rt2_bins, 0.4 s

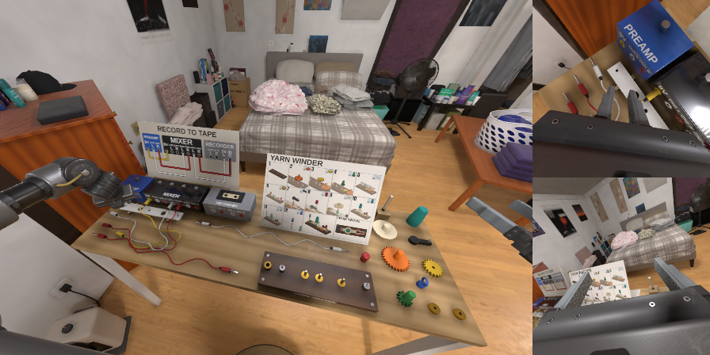R 449 -418 1148, 96 26 -7, 24 -95 -18, 110. L 541 657 872, 35 41 -84, 64 -76 -11, 23. Base. Camera 139 13 1439, 74 11 -66, 15 -99 0

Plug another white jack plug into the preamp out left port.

0 128 128 128 128 128 128 0 119 146 126 116 123 185 201 128 128 128
